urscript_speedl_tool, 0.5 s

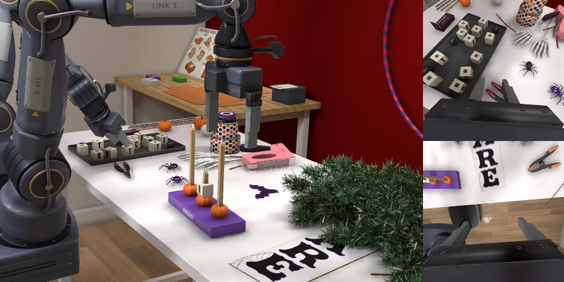R 41 268 997, 0 100 0, 54 0 -84, 110. L -261 488 1682, 37 77 52, 82 0 -57, 38. Base. Camera 571, 1 27 96, 100 -3 0

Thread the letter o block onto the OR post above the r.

speedl(in_tool([0.000, 0.000, 0.000, 0.00, 0.00, 0.00]), a=5) # right
rq_move(0) # right
speedl(in_tool([0.057, -0.143, 0.053, 0.12, 0.01, -0.13]), a=5) # left
rq_move(166) # left
set_base([0.000, 0.000, 0.000])
